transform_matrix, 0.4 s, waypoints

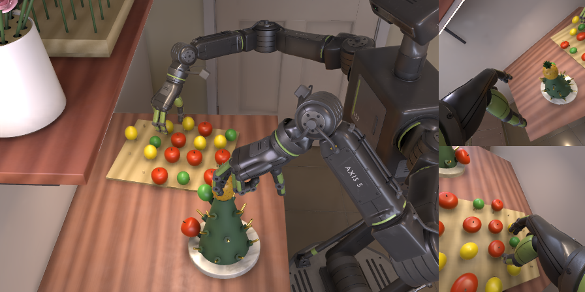R 593 -274 102, -6 4 -100, 78 63 -2, 56, tips 15 11 125, 23 82 126, 6 83 125, -10 40 66, -22 39 60. L 471 280 362, 0 0 -100, -96 26 0, 96, tips 15 11 123, 24 -105 124, 6 -105 125, -10 -40 66, -21 -39 60. Base. Camera 623 878 1015, -11 -74 -66, -99 17 -2
right matrix: -0.628 0.776 -0.056 0.593 0.775 0.630 0.044 -0.274 0.070 -0.016 -0.997 0.102; gripper: 0.056; thumb: 0.015 0.011 0.125; index: 0.023 0.082 0.126; middle: 0.006 0.083 0.125; ring: -0.010 0.040 0.066; little: -0.022 0.039 0.060
left matrix: -0.264 -0.965 -0.001 0.471 -0.965 0.264 0.002 0.280 -0.002 0.001 -1.000 0.362; gripper: 0.096; thumb: 0.015 0.011 0.123; index: 0.024 -0.105 0.124; middle: 0.006 -0.105 0.125; ring: -0.010 -0.040 0.066; little: -0.021 -0.039 0.060
base: 0.000 0.000 0.000

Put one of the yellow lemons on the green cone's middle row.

right matrix: -0.644 0.765 0.007 0.606 0.765 0.644 -0.007 -0.347 -0.010 0.000 -1.000 0.077; middle: 0.007 0.083 0.125; ring: -0.010 0.040 0.065
left matrix: -0.264 -0.964 -0.001 0.471 -0.964 0.264 0.002 0.279 -0.002 0.001 -1.000 0.362; thumb: 0.015 0.012 0.123; index: 0.024 -0.106 0.124
